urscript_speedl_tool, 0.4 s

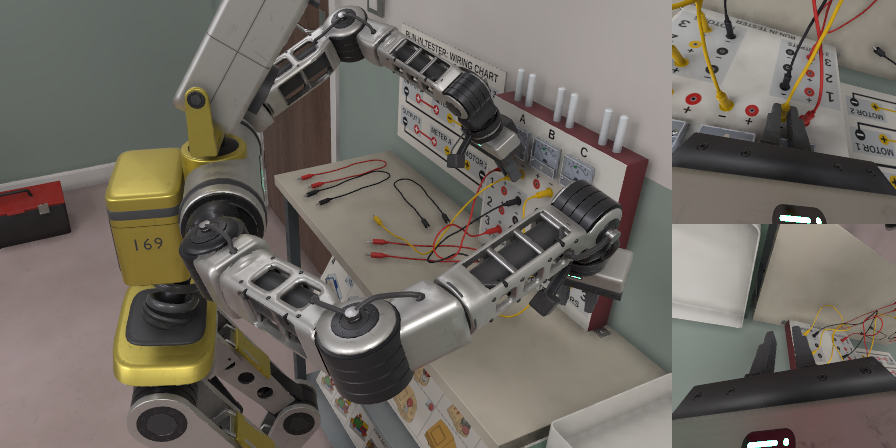R 320 564 720, 24 88 40, -86 0 50, 23. L 322 576 1122, 52 82 24, -42 0 91, 10. Base. Camera 798, -1 52 85, 100 1 0

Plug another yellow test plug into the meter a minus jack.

speedl(in_tool([0.000, 0.000, 0.000, 0.00, 0.00, 0.00]), a=5) # right
rq_move(201) # right
speedl(in_tool([-0.025, 0.004, 0.016, 0.00, -0.07, 0.00]), a=5) # left
rq_move(254) # left
set_base([0.000, 0.000, 0.000])
